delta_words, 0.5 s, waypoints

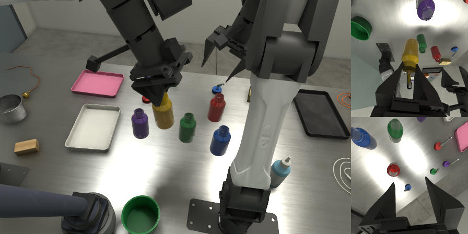R 127 375 509, -30 95 1, -84 -27 47, 75. L -21 334 355, 46 89 -9, 35 -9 93, 31. Camera 527, 3 74 67, 100 -4 0

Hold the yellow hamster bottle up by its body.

R left 96 up 58 away 5 tipnear 12 cw 21 tipleft 26 L left 62 up 40 away 112 tipaway 13 cw 22 tipright 12 close 5
